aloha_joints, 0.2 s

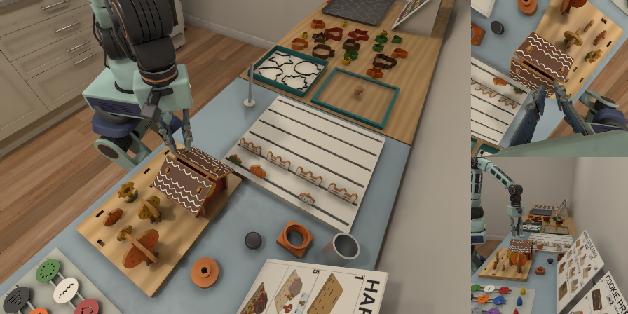R joints 53 8 6 113 -1 59 19, 306 -295 182, 0 0 -100, -91 -42 0, 22. Torso joints 335. Base. Camera 512 -628 609, -12 60 -79, 98 21 0
[0.919, 0.141, 0.111, 1.968, -0.019, 1.028, 0.340, 0.16, 0.335, 0.000, 0.000, 0.000]

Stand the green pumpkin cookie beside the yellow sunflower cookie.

[0.882, 0.164, 0.150, 1.961, -0.025, 1.015, 0.256, 0.16, 0.335, 0.000, 0.000, 0.000]
